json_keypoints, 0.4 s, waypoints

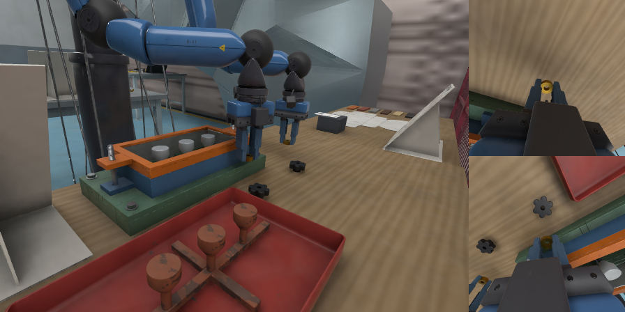R 484 -4 83, 1 0 -100, -44 -90 -1, 23. L 479 252 60, 0 1 -100, 99 13 0, 23. Base. Camera 754 -464 279, -52 78 -36, 82 57 5
{"right": {"points": [483.5, -4.0, 202.6, 493.9, 15.8, 82.7, 474.6, -23.0, 82.4]}, "left": {"points": [478.9, 250.9, 180.1, 500.4, 254.5, 60.2, 457.5, 249.1, 60.1]}, "base": [0.0, 0.0, 0.000]}

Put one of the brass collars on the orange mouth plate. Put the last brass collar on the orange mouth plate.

{"right": {"points": [444.3, -67.6, 252.6, 446.2, -57.8, 132.5, 441.6, -78.6, 132.6]}, "left": {"points": [430.8, 181.8, 230.1, 440.2, 183.4, 110.1, 420.6, 179.6, 110.2]}, "base": [-0.3, 0.1, 0.000]}
